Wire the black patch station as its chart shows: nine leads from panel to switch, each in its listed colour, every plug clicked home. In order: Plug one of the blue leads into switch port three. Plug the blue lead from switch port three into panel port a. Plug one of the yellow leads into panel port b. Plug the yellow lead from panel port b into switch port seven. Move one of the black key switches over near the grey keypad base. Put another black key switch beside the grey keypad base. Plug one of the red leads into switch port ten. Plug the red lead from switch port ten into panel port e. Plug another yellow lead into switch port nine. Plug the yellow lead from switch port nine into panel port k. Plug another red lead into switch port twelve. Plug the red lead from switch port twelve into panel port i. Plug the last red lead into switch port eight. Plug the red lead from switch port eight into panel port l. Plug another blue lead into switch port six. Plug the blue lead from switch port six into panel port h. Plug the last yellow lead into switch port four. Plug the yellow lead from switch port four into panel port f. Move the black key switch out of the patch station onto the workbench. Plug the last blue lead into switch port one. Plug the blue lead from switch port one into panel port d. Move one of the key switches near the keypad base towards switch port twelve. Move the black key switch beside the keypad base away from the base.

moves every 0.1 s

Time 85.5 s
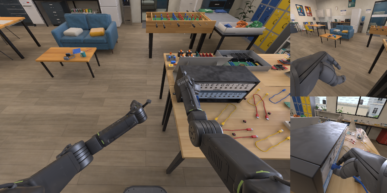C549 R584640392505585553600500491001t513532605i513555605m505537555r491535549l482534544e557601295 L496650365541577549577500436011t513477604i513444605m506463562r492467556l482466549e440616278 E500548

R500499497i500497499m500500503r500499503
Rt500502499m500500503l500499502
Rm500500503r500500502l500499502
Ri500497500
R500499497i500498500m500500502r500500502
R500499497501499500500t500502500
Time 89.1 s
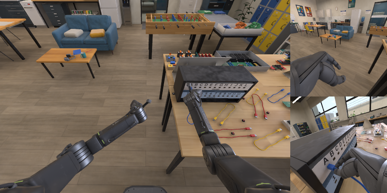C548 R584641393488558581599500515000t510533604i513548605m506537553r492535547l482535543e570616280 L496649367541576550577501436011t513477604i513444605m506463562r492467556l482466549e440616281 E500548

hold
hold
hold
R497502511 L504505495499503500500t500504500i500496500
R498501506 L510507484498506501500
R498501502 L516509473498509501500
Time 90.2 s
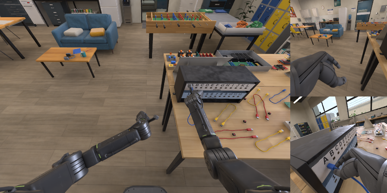C549 R585641389487557581599500516001t512530604i513551605m506536557r492534551l482533546e571617274 L509654342548580535559500420017t513481604i513440605m506463562r492467556l482466549e436620270 E500548

R501491488t501491500i500507500r500500502 L531510442498517503500e499508484
R503488483t500496500i500503500m499500502r500500502e511505487 L530510444498517503500e501507486
R504484478l500500501 L527509449498515503500e503506488
R504481473i500499500m500500502r500500502 L524508455498513503500e504505490
R505477468m500500502 L520507461499511502500e504504492
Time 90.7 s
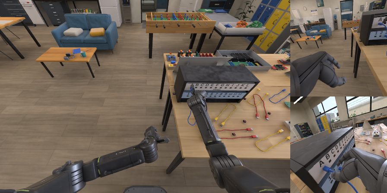C549 R586636381487557581599500516012t512522605i513557605m505536561r492534554l482533550e575620267 L522659319550584522539500408017t513481604i513440605m506463562r492467556l482466549e437623263 E500548

R504473465500499500500 L517506468499510502500
R501468467498496500500 L511503479
R496464471496492499500 L505501489
R493462476495490499500
R491463478495489498500e524492493
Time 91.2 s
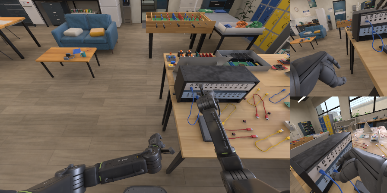C549 R586622368481560578597500523012t512522605i513556605m505536562r492534555l482533550e583621258 L527660310550585517531500405017t513481604i513440605m506463562r492467556l482466549e438624261 E500548

R492467481496490498500
R494472484496491499500
R496481490
R498490495499497500500
R498497498
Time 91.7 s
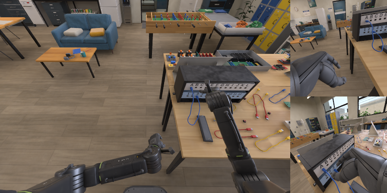C549 R583612362474564572594500534012t512522605i513556605m505536562r492534555l482533550e589618257 L527660310550585517531500405017t513481604i513440605m506463562r492467556l482466549e438624261 E500548

hold
hold
B500498501
B499490503
B497479506
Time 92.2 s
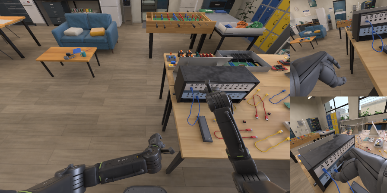C549 R584612362474564572594500534012t512522605i513556605m505536562r492534555l482533550e591618256 L527660310551584516531500405017t513481604i513440605m506463562r492467556l482466549e439624261 E500548

R503500498500500500500 B495468509
B494459512
B494452514
B493446516
B493443517
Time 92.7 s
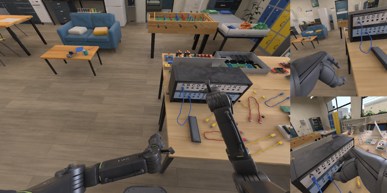C549 R583612362474564572594500534012t512522605i513556605m505536562r492534555l482533550e587618256 L527660310551585517531500405017t513481604i513440605m506463562r492467556l482466549e435624262 E500548

B493442517
B493443516
B493446516
L499499499 B494452515
B495459512
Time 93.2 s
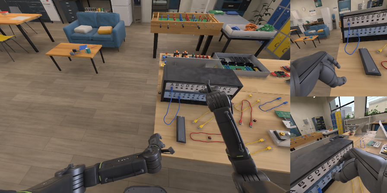C549 R583612362474564572594500534012t512522605i513556605m505536562r492534555l482533550e586618257 L526660310550585517531500405017t513481604i513440605m506463562r492467556l482466549e434624262 E500548

R496498500 B495467509
B497478507
B498489504
B500494501
B503490502
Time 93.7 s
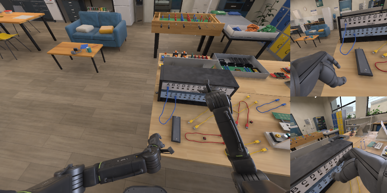C549 R583612362474564572594500534012t512522605i513556605m505536562r492534555l482533550e589618257 L526660310551585517531500405017t513481604i513440605m506463562r492467556l482466549e437624261 E500548

B506481505
B509470508
B511460510
B513453512
B515448514
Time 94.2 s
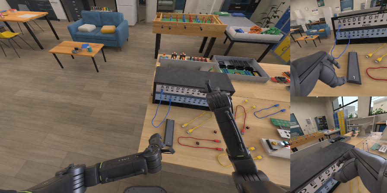C549 R584612362474564572594500534012t512522605i513556605m505536562r492534555l482533550e587618255 L527660310550585517531500405017t513481604i513440605m506463562r492467556l482466549e436624261 E500548

B517444515
B517442515
B517442515
B516444515
B516447514
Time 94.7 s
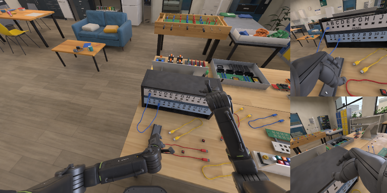C549 R583612362474564572594500534012t512522605i513556605m505536562r492534555l482533550e586618255 L526660310550585516531500405017t513481604i513440605m506463562r492467556l482466549e435624261 E500548

B514452512
B512459510
B509467509
B507476507
B504487504
